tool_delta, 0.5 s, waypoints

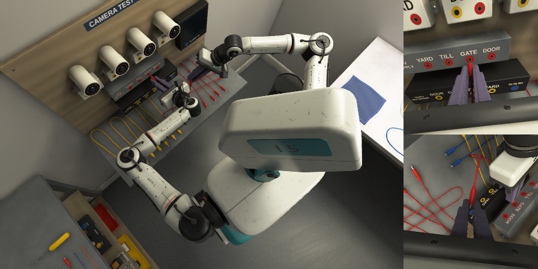R -10 843 576, -58 81 1, -81 -58 1, 10. L -174 854 566, -66 34 67, 72 0 70, 10. Base. Camera 1038, 4 94 34, 100 -4 0

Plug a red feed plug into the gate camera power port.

R500500500500500500490 L507501513501502500490 B500500500
